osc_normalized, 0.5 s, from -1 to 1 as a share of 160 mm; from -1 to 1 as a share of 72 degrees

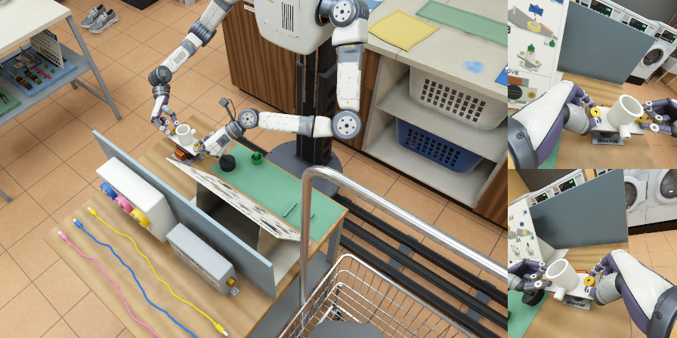R 561 -177 78, 3 82 -57, 100 -3 0, 8, tips 13 31 123, 16 63 125, 7 45 63, -10 43 56, -22 42 50. L 560 -47 78, 22 -79 -58, -96 -27 0, 8, tips 15 -30 124, 16 -62 125, 7 -45 63, -10 -42 56, -22 -42 51. Base. Camera 1075 786 1146, -41 -45 -79, -65 75 -8

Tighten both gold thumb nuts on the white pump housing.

[-0.004, 0.006, 0.000, 0.000, 0.002, -0.099, 1.00, 0.011, 0.002, -0.001, 0.000, 0.000, 0.000, 0.000, 0.000, 0.000, 0.000, 0.000, 0.000, 0.000, 0.000, 0.000, 0.003, -0.003, -0.004, 0.001, 0.001, -0.114, 1.00, 0.000, 0.000, 0.000, 0.000, 0.000, 0.000, 0.000, 0.000, 0.000, 0.000, 0.000, 0.000, 0.000, 0.000, 0.000, 0.000, 0.000, 0.000]
